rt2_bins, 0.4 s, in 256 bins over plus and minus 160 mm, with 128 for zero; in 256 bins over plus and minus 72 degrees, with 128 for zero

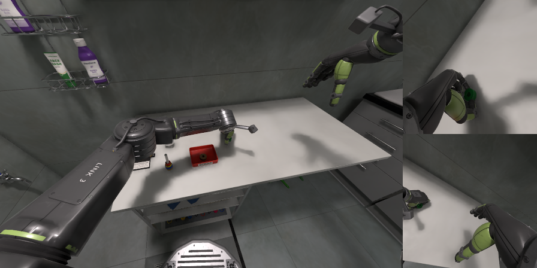R 474 -365 306, 0 0 -100, 100 0 0, 96, tips 15 -12 123, 21 106 124, 4 106 125, -13 107 122, -28 104 102. L 578 -149 0, 0 0 -100, -93 36 0, 15, tips 17 -25 106, 17 -66 108, 6 -44 70, -10 -40 61, -21 -39 55. Camera 105 -5 494, 72 -1 -69, -2 -100 0

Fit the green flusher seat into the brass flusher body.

0 128 128 128 128 128 128 0 128 128 128 128 128 128 128 128 128 128 128 128 128 128 128 128 128 132 128 128 128 254 128 132 129 128 125 129 128 128 125 128 128 127 128 128 126
